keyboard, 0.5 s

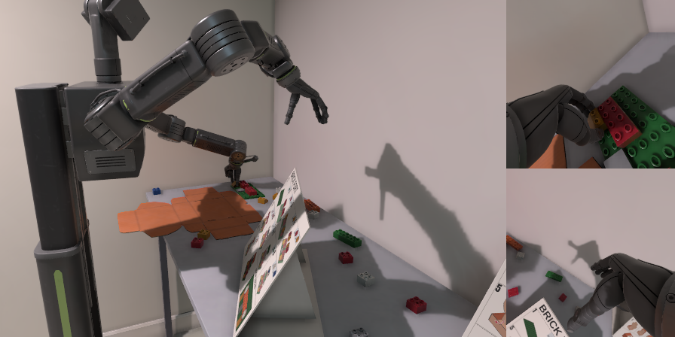R 140 161 1056, 0 100 0, 97 0 26, 81, tips 13 -10 103, 18 89 104, 3 90 105, -11 90 102, -24 88 86. L -83 543 1691, 0 100 1, 34 1 -94, 26, tips 13 -19 104, 19 -57 105, 5 -57 105, -9 -36 47, -18 -35 43. Base. Camera 570, 0 27 96, 100 0 0

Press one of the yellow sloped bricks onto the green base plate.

R> s1 L> f9 s1 x16 thumb 0 -4 -3 index 0 2 -1 middle 0 2 -2 little 0 0 -1
